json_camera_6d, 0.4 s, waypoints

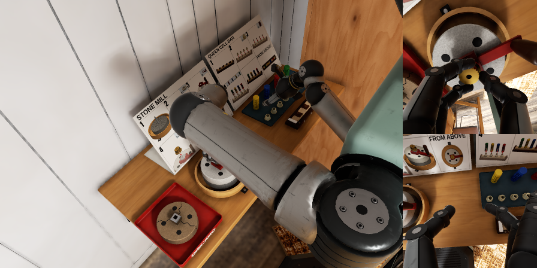R 269 -140 1172, -34 25 91, 66 -62 42, 48, tips 0 -34 145, 23 96 135, 0 32 147, -23 102 129. L 66 84 1135, 14 65 74, 95 -30 9, 33, tips 0 23 145, 23 -1 143, 0 -28 147, -23 1 143. Base. Camera 1038, -13 -66 -74
{"right": {"position": [0.269, -0.140, 1.172], "rotation": [-0.670, -0.741, -0.051, 0.658, -0.624, 0.421], "gripper": 0.048, "thumb": [0.000, -0.034, 0.145], "index": [0.023, 0.096, 0.135], "middle": [0.000, 0.032, 0.147], "ring": [-0.023, 0.102, 0.129]}, "left": {"position": [0.066, 0.084, 1.135], "rotation": [-0.278, -0.695, 0.663, 0.951, -0.298, 0.086], "gripper": 0.033, "thumb": [0.000, 0.023, 0.145], "index": [0.023, -0.001, 0.143], "middle": [0.000, -0.028, 0.147], "ring": [-0.023, 0.001, 0.143]}, "base": [0.000, 0.000, 0.000]}

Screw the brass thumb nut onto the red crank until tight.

{"right": {"position": [0.269, -0.140, 1.172], "rotation": [-0.670, -0.740, -0.051, 0.658, -0.624, 0.421], "gripper": 0.049, "thumb": [0.000, -0.034, 0.145], "index": [0.023, 0.100, 0.131], "middle": [0.000, 0.032, 0.146], "ring": [-0.023, 0.103, 0.130]}, "left": {"position": [0.064, 0.084, 1.136], "rotation": [-0.898, -0.233, 0.374, 0.419, -0.718, 0.556], "gripper": 0.051, "thumb": [0.000, 0.033, 0.145], "index": [0.023, -0.027, 0.146], "middle": [0.000, -0.035, 0.147], "ring": [-0.023, -0.031, 0.146]}, "base": [0.000, 0.000, 0.000]}
